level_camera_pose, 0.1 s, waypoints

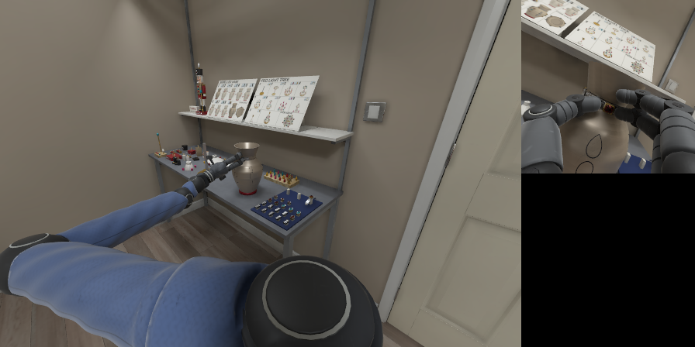R -110 314 979, 66 -27 70, 60 -37 -71, 20, tips 0 -22 158, 15 20 160, -15 21 160. Base. Head -72 22. Camera 1285, 0 38 92, 100 0 0
R472579495566473570560463429020t500500500i500500500m500500500 B500500500 E500500

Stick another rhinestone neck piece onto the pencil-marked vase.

R472580494566473570560463429021t500499500 E505501
